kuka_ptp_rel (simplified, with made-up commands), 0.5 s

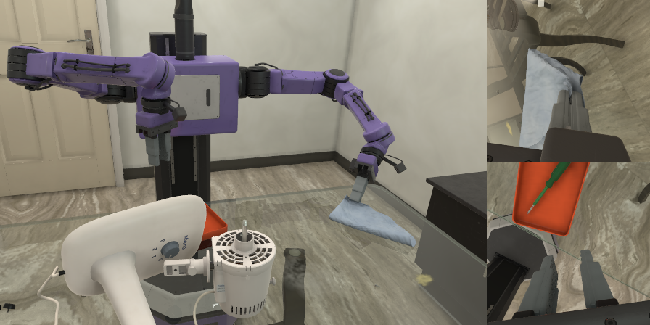R joints 117 42 78 109 75 109 -12, 452 -130 923, 0 0 -100, 66 -75 0, 29. L joints 95 89 69 96 -36 -54 -140, 523 407 779, 45 -54 -71, -45 54 -71, 2. Torso joints 608. Camera 1363 -193 1300, -88 27 -40, 28 96 3

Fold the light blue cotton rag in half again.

L: PTP_REL {A1 0.04, A2 0.03, A3 0.00, A4 0.12, A5 -0.13, A6 0.00, A7 0.19}
L: GRIP(14.3)
